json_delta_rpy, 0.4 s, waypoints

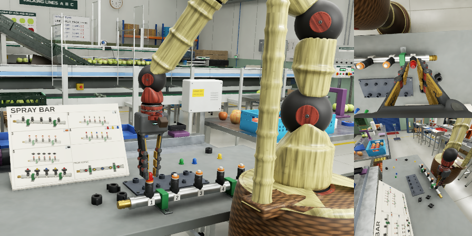R 343 296 980, 0 -1 -100, 1 100 -1, 25. Base. Camera -601 763 1337, 85 -50 -18, -50 -87 4

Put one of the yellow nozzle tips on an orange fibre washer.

{"arm": {"position": {"x": 26.9, "y": -39.6, "z": 34.6}, "rotation": {"roll": -0.1, "pitch": 0.1, "yaw": 0.3}, "grip": 0.23}, "base": {"forward": 0.5, "left": 0.1, "turn_left": 0.0}}
